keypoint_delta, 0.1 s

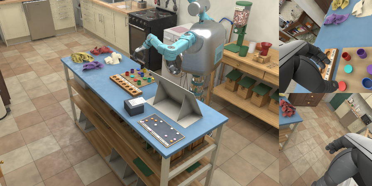R 321 603 2525, 0 100 0, -79 0 61, 96, tips 15 -12 123, 21 106 124, 4 106 125. L -2 890 1907, 0 100 0, 99 0 -13, 43, tips 15 -18 124, 24 -76 125, 6 -75 125. Base. Camera 1090, 0 55 84, 100 0 0

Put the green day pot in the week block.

L499544465505500503495500496t500501500i500500500m500500500 B500500500
